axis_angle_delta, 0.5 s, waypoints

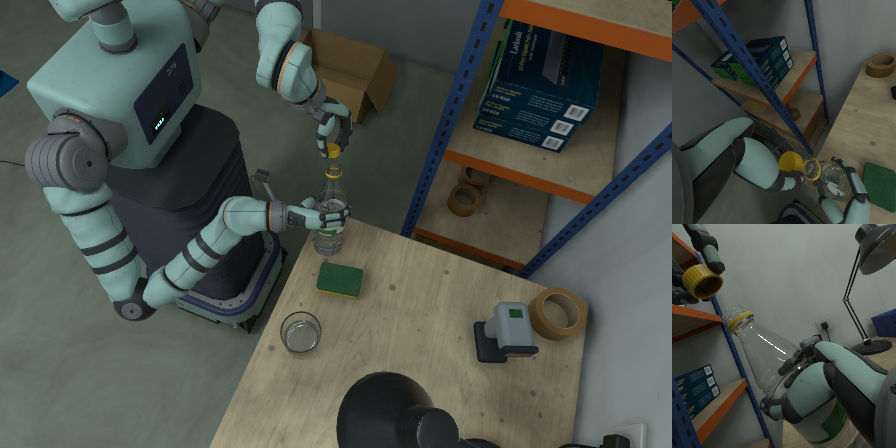R 516 -65 161, 53 82 -24, 84 -46 29, 32, tips 16 14 103, 16 62 104, -1 55 107. L 486 -40 297, 12 -32 -94, -41 -88 25, 25, tips 13 -19 105, 18 -56 105, 4 -57 105. Camera 656 -521 954, -15 45 -88, 93 36 3

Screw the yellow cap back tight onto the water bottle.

right position: 0.0 0.0 0.0; rotation: -0.92 0.15 -0.36 0.4; gripper: 1.7; thumb: 0.1 3.7 -1.2; index: 0.1 -1.8 -0.4; middle: 0.5 -2.0 -0.9
left position: -0.1 0.1 0.1; gripper: 0.9; thumb: 0.1 -1.4 -0.3; index: -0.1 1.0 -0.3; middle: 0.0 0.3 -0.1
